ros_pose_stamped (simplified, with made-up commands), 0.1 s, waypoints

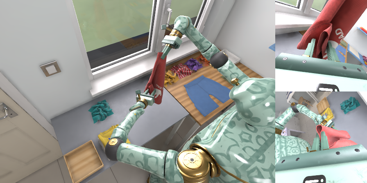R 555 -42 511, -22 74 -64, 89 -12 -45, 3. L 534 11 254, 44 -89 -14, -83 -46 31, 35. Base. Camera 89 470 1049, 49 -37 -79, -55 -83 5
right_pose: {position: {x: 0.5547, y: -0.0421, z: 0.5112}, orientation: {x: -0.737, y: -0.526, z: -0.137, w: 0.401}}
right_gripper: {position: 0.0028}
left_pose: {position: {x: 0.5342, y: 0.0108, z: 0.2543}, orientation: {x: 0.697, y: -0.291, z: 0.496, w: 0.428}}
left_gripper: {position: 0.0350}
base: {forward: 0.0000, left: 0.0000, turn_left: 0.000}

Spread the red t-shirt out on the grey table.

right_pose: {position: {x: 0.5553, y: -0.0421, z: 0.5112}, orientation: {x: -0.737, y: -0.526, z: -0.138, w: 0.401}}
right_gripper: {position: 0.0003}
left_pose: {position: {x: 0.5345, y: 0.0113, z: 0.2535}, orientation: {x: 0.697, y: -0.292, z: 0.497, w: 0.428}}
left_gripper: {position: 0.0278}
base: {forward: 0.0000, left: -0.0004, turn_left: 0.000}
